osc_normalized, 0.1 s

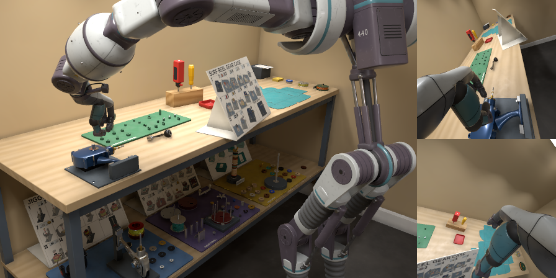R 597 67 567, 0 0 -100, 100 0 0, 119, tips 21 -14 152, 30 130 154, 6 130 155. L 286 759 121, -1 -5 -100, -81 59 -2, 4, tips 24 -40 133, 27 -76 135, 9 -54 93. Base. Camera -923 989 584, 83 -42 -37, -44 -90 3

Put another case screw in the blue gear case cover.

[0.000, 0.000, 0.000, 0.000, 0.000, 0.000, -1.00, 0.000, 0.000, 0.000, 0.000, 0.000, 0.000, 0.000, 0.000, 0.000, 0.019, -0.016, 0.004, 0.000, 0.000, 0.000, 0.91, -0.001, 0.007, 0.000, 0.000, 0.000, 0.000, 0.000, 0.000, 0.000, 0.000, 0.000, 0.000]
